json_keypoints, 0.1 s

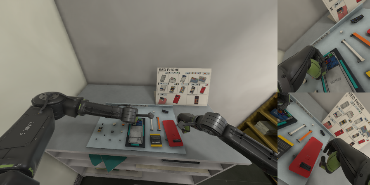R 425 -215 71, 1 1 -100, 99 14 1, 5, tips 17 33 106, 18 61 108, 6 44 75, -10 40 66, -21 39 60. L 475 56 35, 0 0 -100, -100 -3 0, 0, tips 18 -38 106, 19 -56 108, 7 -43 74, -9 -40 66, -22 -39 60. Base. Camera 109 5 557, 79 6 -61, 7 -100 0
{"right": {"points": [424.2, -215.5, 190.7, 412.9, -216.5, 70.6, 437.4, -213.0, 70.8], "thumb": [17.5, 32.7, 106.0], "index": [18.1, 61.4, 107.8], "middle": [6.3, 43.7, 74.5], "ring": [-9.8, 40.1, 66.3], "little": [-21.3, 38.7, 59.7]}, "left": {"points": [474.6, 56.1, 154.9, 465.0, 55.7, 34.9, 485.0, 56.3, 35.0], "thumb": [17.8, -37.6, 106.2], "index": [18.6, -55.7, 107.9], "middle": [6.5, -43.5, 73.7], "ring": [-9.5, -40.2, 65.9], "little": [-21.6, -39.3, 59.5]}, "base": [0.0, 0.0, 0.000]}

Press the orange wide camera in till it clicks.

{"right": {"points": [424.5, -215.7, 190.6, 413.0, -216.6, 70.5, 437.6, -213.1, 70.7], "thumb": [17.5, 32.6, 106.0], "index": [18.0, 61.6, 107.8], "middle": [6.0, 43.9, 74.3], "little": [-21.5, 38.7, 59.3]}, "left": {"points": [476.1, 54.4, 153.0, 466.4, 54.0, 33.0, 486.4, 54.5, 33.0], "thumb": [17.7, -38.0, 106.1], "index": [19.6, -51.7, 107.9], "middle": [6.5, -43.5, 73.8], "ring": [-9.5, -40.1, 65.5], "little": [-21.5, -39.3, 59.6]}, "base": [0.1, -0.1, 0.000]}
